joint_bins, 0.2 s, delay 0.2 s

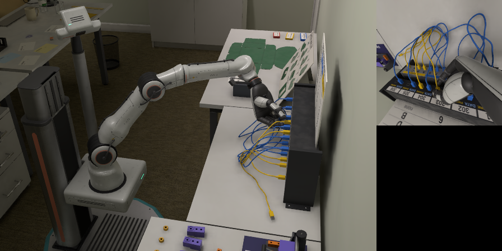R joints -31 36 57 -78 88 -124, 800 149 191, 75 -66 0, 0 0 -100, 5, tips 21 48 176, 22 85 178, 8 62 106, -14 57 94, -30 56 85. Torso joints 237. Base. Camera 818 -1356 1144, -22 81 -55, 97 24 -3

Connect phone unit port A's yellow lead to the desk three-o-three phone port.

119 117 144 125 133 137 29 128 121 128 127 135 128 128 128 127 128 128 128 128 128 128 128 128 128 128
